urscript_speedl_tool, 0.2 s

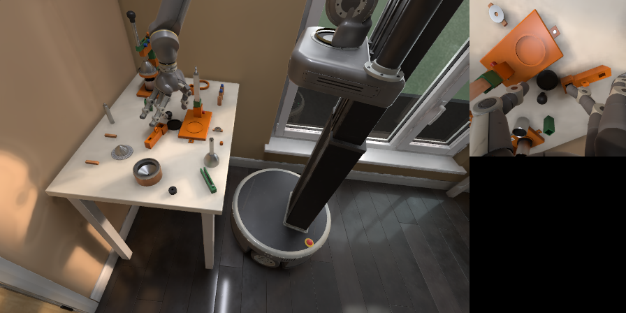R -207 565 760, 0 100 0, -68 0 -73, 73, tips 0 -49 176, 30 123 159, 0 47 178, -30 125 157. Base. Camera 1426, 6 74 67, 100 -8 0

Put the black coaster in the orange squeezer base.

speedl(in_tool([-0.035, 0.007, 0.010, 0.00, 0.00, -0.76]), a=5)
rq_move(132)
set_thumb([0.000, 0.000, 0.000])
set_index([0.000, 0.000, 0.000])
set_middle([0.000, 0.000, 0.000])
set_ring([0.000, 0.000, 0.000])
set_base([0.000, 0.000, 0.00])
